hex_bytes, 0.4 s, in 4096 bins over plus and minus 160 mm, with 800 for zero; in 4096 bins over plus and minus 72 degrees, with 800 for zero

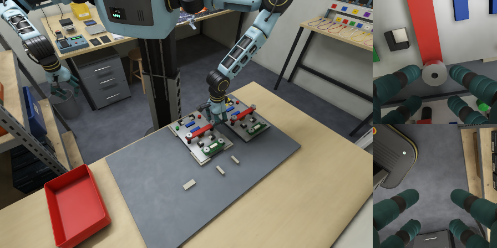R -525 524 656, -3 100 9, -93 0 -37, 31, tips 19 -23 131, 19 24 131, -19 24 131, -19 -23 131. L 130 628 582, 8 100 3, -40 0 92, 28, tips 19 22 131, 19 -22 131, -19 -22 131, -19 22 131. Base. Camera 716, -1 75 66, 100 1 0

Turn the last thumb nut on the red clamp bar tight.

800800800800800800B8D8008008008008008008008008008008008008478AE7F37897FE288BF1800800800800800800800800800800800800800800800
